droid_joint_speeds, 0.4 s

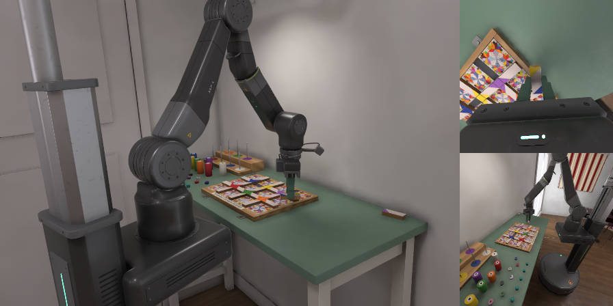R joints 7 42 101 6 37 40, 477 -105 63, 2 6 -100, -78 -62 -5, 21. Torso joints 475. Base. Camera -456 -707 478, 72 66 -24, 66 -75 -6

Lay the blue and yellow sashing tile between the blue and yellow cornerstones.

[-0.57, 0.09, -0.20, -0.03, -0.04, 1.76, 1.00, 0.000, 0.000, 0.000, 0.000]
